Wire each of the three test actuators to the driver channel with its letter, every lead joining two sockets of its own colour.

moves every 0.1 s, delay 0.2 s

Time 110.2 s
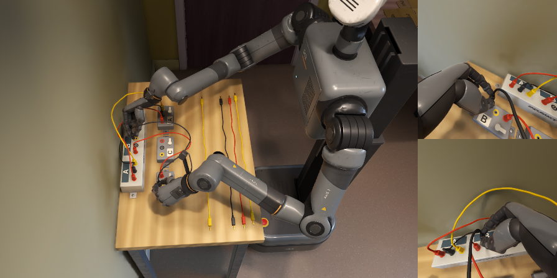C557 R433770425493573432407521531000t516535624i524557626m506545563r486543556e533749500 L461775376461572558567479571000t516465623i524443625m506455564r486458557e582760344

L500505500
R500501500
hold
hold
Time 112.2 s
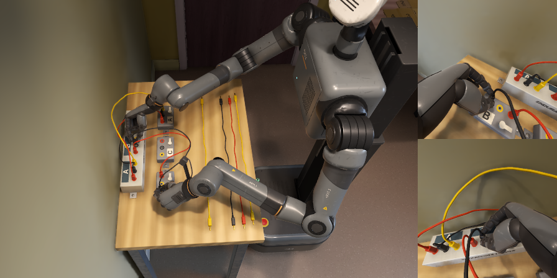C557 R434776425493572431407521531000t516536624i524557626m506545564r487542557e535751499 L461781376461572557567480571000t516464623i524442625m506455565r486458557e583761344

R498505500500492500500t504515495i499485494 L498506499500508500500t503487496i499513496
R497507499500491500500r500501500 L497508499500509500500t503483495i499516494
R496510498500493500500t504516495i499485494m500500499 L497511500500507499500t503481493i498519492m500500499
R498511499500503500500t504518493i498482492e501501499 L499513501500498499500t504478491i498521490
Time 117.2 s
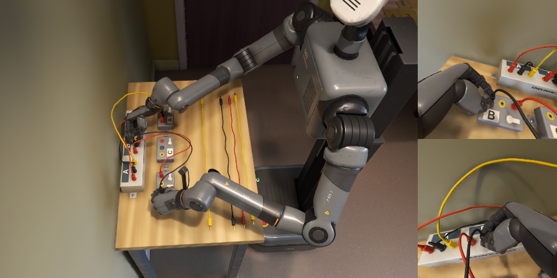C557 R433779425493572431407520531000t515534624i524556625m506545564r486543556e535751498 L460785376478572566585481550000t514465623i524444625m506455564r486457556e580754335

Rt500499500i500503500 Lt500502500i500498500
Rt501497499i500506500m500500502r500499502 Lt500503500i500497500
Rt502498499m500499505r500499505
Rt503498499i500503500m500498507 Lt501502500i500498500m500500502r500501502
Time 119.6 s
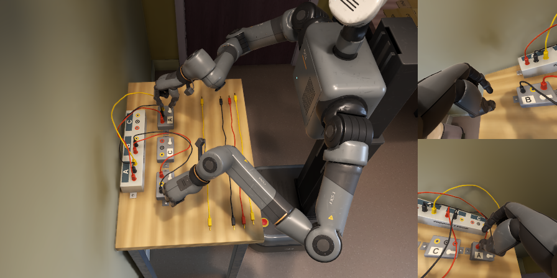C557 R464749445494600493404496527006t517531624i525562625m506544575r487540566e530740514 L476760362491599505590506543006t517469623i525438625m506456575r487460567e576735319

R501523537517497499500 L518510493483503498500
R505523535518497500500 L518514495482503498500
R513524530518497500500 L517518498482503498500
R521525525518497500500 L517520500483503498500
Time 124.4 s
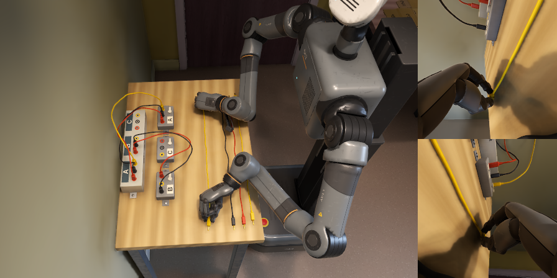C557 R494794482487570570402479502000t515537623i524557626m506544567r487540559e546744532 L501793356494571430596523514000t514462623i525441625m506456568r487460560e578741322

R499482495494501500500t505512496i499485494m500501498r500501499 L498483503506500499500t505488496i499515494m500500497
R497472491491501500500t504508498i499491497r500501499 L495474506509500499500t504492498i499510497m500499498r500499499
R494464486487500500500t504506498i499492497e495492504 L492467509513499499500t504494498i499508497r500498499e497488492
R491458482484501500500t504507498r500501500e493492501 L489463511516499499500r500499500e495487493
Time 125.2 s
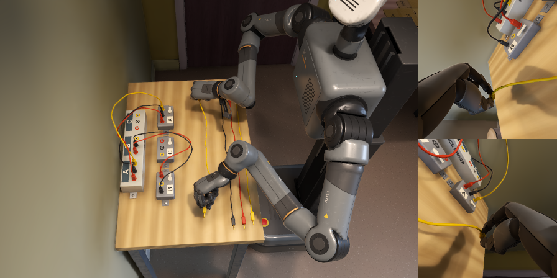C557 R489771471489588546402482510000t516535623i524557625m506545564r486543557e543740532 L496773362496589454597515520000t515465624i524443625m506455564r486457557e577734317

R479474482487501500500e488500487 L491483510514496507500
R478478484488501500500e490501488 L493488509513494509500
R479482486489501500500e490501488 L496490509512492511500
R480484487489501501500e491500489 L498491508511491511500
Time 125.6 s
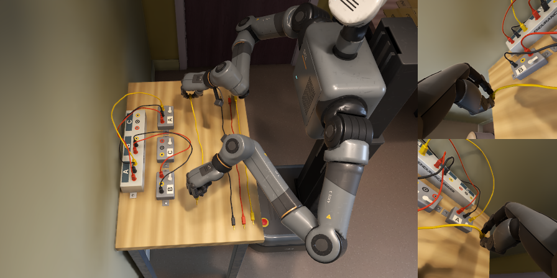C557 R482760462490595528402485515000t516535623i524557625m506545564r486543557e539740528 L491765367491596474595516527000t516465624i524443625m506455564r486457557e577734318

R481485487490501501500e491500489 L498493508510491511500
R481485487490501500500e491499488 L498494509510491511500
R481487487490502500500e491499488 L499496509510490511500
R480489488490502500500 L499497508510489510500
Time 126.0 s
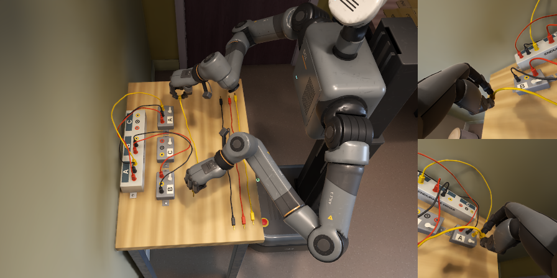C557 R472752455490599510403488520000t516535623i524557625m506545564r486543557e534741521 L489761372475596490585527545000t516465624i524443625m506455564r486457557e581740321

R480492488490501500500 L499499508510489510500
R479495487490501500500 L500502509511489509500
R479497487490502500500 L500503510511489509500
R479499487490502500500t502509497 L500504510510488509500
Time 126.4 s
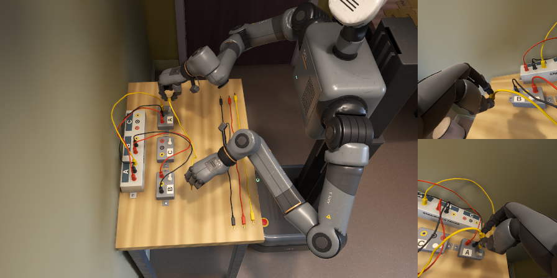C557 R463747448492600495403493524000t516535623i524557625m506545564r486543557e531740516 L488759376461592499572531562000t516465624i524443625m506455564r486457557e583747326

R479500487490501500500 L500505509510487508500
R478499487490501501500t503509497 L500505510510487507500
R478499487490502500500t503510497i499490496 L499504510510487506500e497514519
R479500487490502500500t504512497i499488496 L498504510510487506500
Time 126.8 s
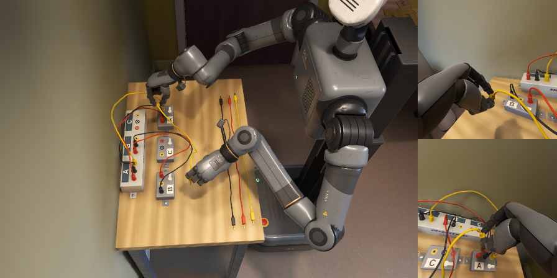C557 R453747442492598480404498527000t516535623i524557625m506545564r486543557e528741510 L487761380449586505555528579000t516465624i524443625m506455564r486457557e583755335

R479501488490502500500t504513496i499487495 L497505509510487506500
R480502489490502500500t504515495i499486494r500500499 L496506508510486505500
R481503492490502500500t504516494i499484493 L495507507510486505500
R483505494490501500500 L493508506510486504500
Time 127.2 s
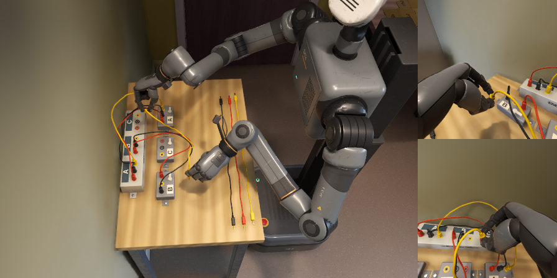C557 R444747435493594466404503529000t516535623i524557625m506545564r486543557e526741505 L486763385440580507535519592000t516465624i524443625m506455564r486457557e582761344

R485507497490501499500e501502499 L491509503510486503500
R488509499490502499500t505513496i499486495e503503500 L490509502510486503500e491507521
R491511501491503500500t504508498i499491497 L489508501509485503500e493507524
R493512500490502500500t504507498i499493497 L489508501509485502500e494507529
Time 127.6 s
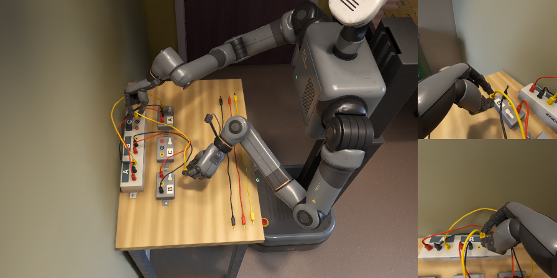C557 R437749433493588453405509531000t515536623i524557625m506545564r486543556e527741503 L482766386434575505514505599000t516465624i524443625m506455564r486457557e579765354

R494512501490502499500i499492497r500500501 L489509501510485501500
R496512502490502499500 L489509501510485501500
R497516501491502499500 L487509501509486501500
R498522501493501499500 L486509500507488500500
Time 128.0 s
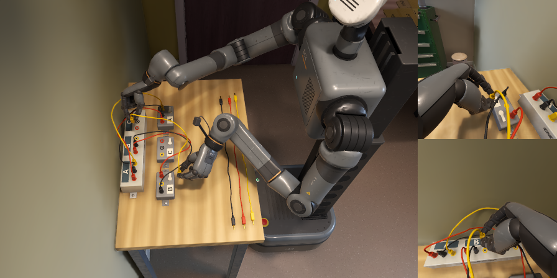C557 R434754432493580440406515532000t516535623i524557625m506545564r486543557e530745503 L477770387431572500491490599000t516465624i524443625m506455564r486457557e575767367

R499526500495501499500 L484510499505492500500
R500530500496501500500 L481510499504495500500
R501529500 L480510499502497500500
R500524500 L481508500
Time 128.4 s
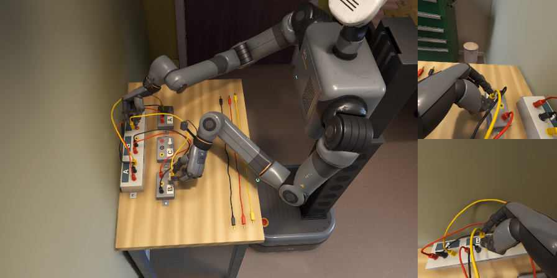C557 R433763432493574433407520532000t516535623i524558625m506545564r486543557e533748503 L471774387430572497476481595000t516465624i524443625m506455564r486457557e571767372

R500516500 L485506499e489496499
R500508500 L490504499
Rt501506498i499491497m500500501 L494502499
hold
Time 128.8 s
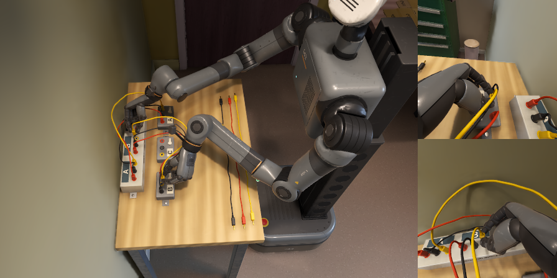C557 R433774432493573432407520532000t516535623i524558625m506545564r486543557e537752502 L462778386430572496473480594000t516465624i524443625m506455564r486457557e565765374

hold
hold
hold
hold
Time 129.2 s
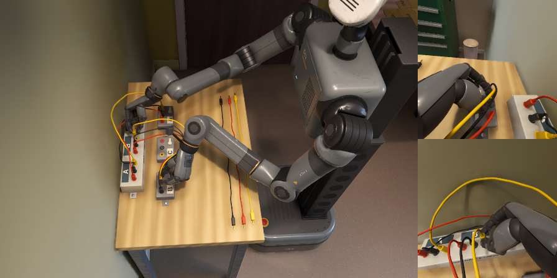C557 R433774432492573432407520532000t515535623i524557625m506545565r486543557e537752502 L461778386430572496474480594000t516465624i524443625m506455564r486457557e564765374

hold
hold
R501502500 L500501501502500500500
R501503499501500499500 L499503501
R501504499 L499504501
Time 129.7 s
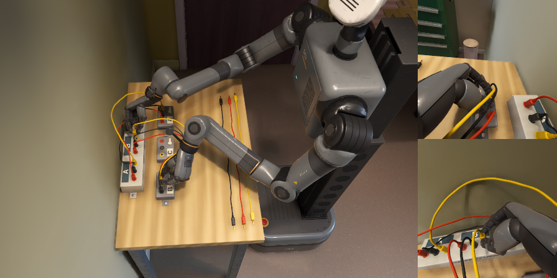C557 R433774432492573432407520532000t515534623i524556625m506545565r486543557e537752502 L461778386430572497474479594000t516465624i524443625m506455564r486457557e564765374

R501504500 L500505500501500500500
R500505500 L500505500
R500504500 L500504500
R500503500 L500504500t502490497i499509497
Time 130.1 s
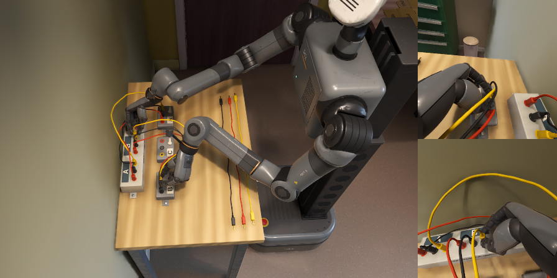C557 R433776432493574433407520532000t515534623i524556625m506545565r486543557e537752502 L461780386430571498474477594000t516465624i524443625m506455564r486457557e565765375

Lt502488496i499510496
Rt502508498i499491497 Lt502487496i499512496
Rt503510497i499490496m500500499 Lt503485495i499513495
Rt503512497i499488495 L500503500t503483495i499515494r500500499
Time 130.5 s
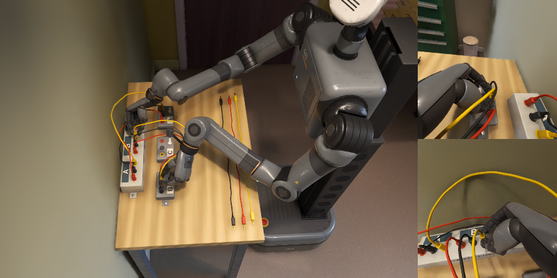C557 R433776432493573433407520532000t515534623i524556625m506545565r486543557e537752502 L461780386430571498474477594000t515464623i524443625m506455564r486457557e565765375

Rt503514496i499486494 L500500500
Rt504515496i499485494r500500499 L499497500
Rt504516495 L499496500
L501497500t504488497i499511496m500500499
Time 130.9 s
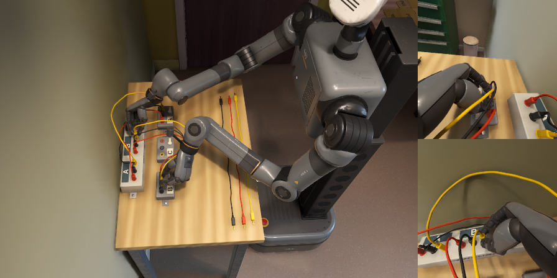C557 R433776432493573433407520532000t515535623i524555625m506545564r486543557e537752502 L461779386430572498474477594000t514463623i524443625m506455564r486457556e565765375

L502499500t504493498i499507498
L503501500
L502502500t504492498i499508497m500500501r500500501
L500502500
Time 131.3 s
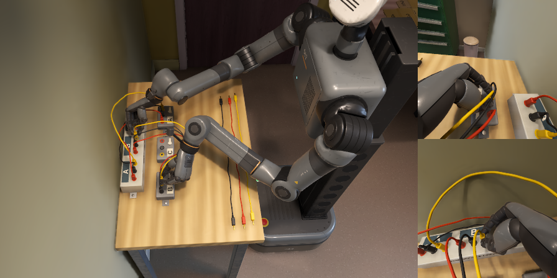C557 R433776432493573433407520532000t515535623i524555625m506545564r486543556e537752502 L462779386430572498474477594000t514464624i524442625m506455563r486458556e565765375

L499504500
L500506500
hold
L500502500
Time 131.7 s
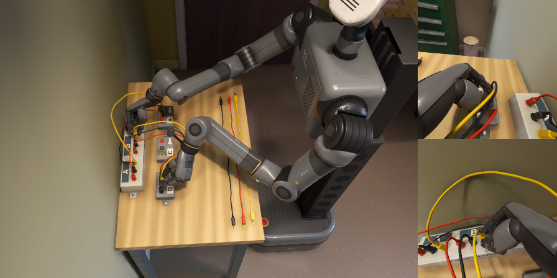C557 R433776432493573433407520532000t515535623i524555625m506545564r486543556e537752502 L462781386430572498474477594000t514464624i524443625m506455564r486457557e566765375

hold
hold
Lt503489497i499510497
Rt504519493i498481491 L499501500t504486495i499513495
R498503500500496500500t506528489i498473486r500500501 L497503498500504499500t505479492i499520491
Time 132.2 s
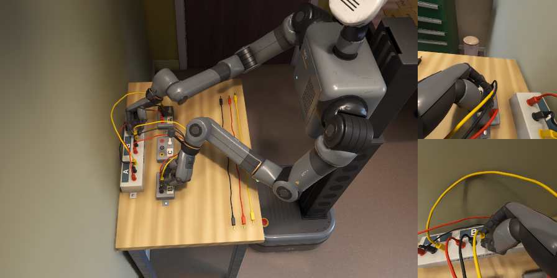C557 R433776432493573433407520532000t514535623i524556625m506545564r486543556e537752502 L462781386430572498474477594000t514464624i524443625m506455564r486457557e566765375

R497506500500492500500t506529488i498472485 L496505496500508499500t506472488i498526486
R496509500500491500500 L496508496500509500500t507470487i498529485
R495512499500493500500i498473485 L496511496500507500500t507470487
R496513499501502500500 L496511497500497499500m500500499e497499499
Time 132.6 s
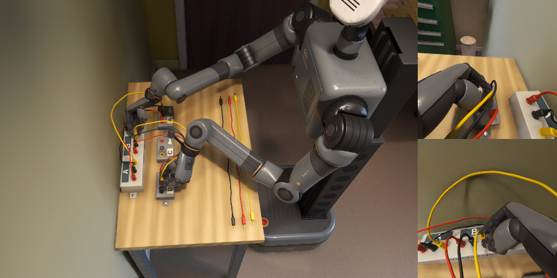C557 R433777432498573432405520525000t512536623i524554624m506545564r486543557e535750503 L461781386430572503481477596000t512463623i524444625m506455564r486457557e568766372

R499513499501513499500 L497512499500487499500i498527485r500500499
R502512498500518499500 L497511501500482499500
R502512499500517499500t512529488r500500499e511511490 L497510502500484499500
R499512499501504499500 L497510500500497499500
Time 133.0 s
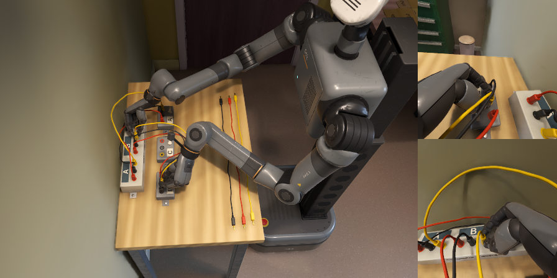C557 R432779432494573432406520529000t508536622i524552624m506545564r486543557e536751501 L461783385430571500476477594000t507461622i524447624m506455564r486457557e566765373

R497512499501490499500 L497510498500509499500
R497512499501490499500 L497510497500509498500
L497510498500504498500
hold
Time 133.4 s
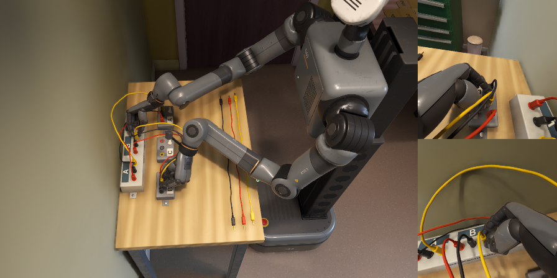C557 R432779432491573432408519533000t508537622i524552624m506545564r486543556e537752501 L461783385429571496472477593000t507461622i524447624m506455563r486458556e565765375

hold
R497512499501496499500 L496509498499504498500
R496512499501492499500 L495508497499507499500
R496512499501491499500 L495509496500508499500
